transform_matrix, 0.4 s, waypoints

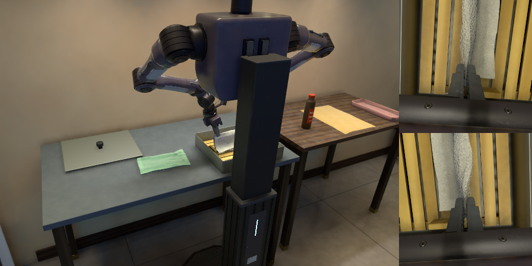R 349 -314 928, 0 35 -94, 100 0 0, 4. L 348 -105 929, 0 -34 -94, -100 0 0, 4. Base. Camera -864 597 1630, 80 -40 -45, -43 -90 2
right matrix: 0.002 1.000 -0.003 0.349 0.938 -0.001 0.346 -0.314 0.346 -0.003 -0.938 0.928; gripper: 0.004
left matrix: -0.001 -1.000 -0.001 0.348 -0.941 0.001 -0.339 -0.105 0.339 0.000 -0.941 0.929; gripper: 0.004
base: 0.000 0.000 0.000

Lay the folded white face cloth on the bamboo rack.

right matrix: 0.003 1.000 0.002 0.394 0.940 -0.003 0.342 -0.315 0.342 0.001 -0.940 0.885; gripper: 0.000
left matrix: -0.003 -1.000 0.006 0.395 -0.941 0.001 -0.339 -0.105 0.339 -0.006 -0.941 0.885; gripper: 0.000
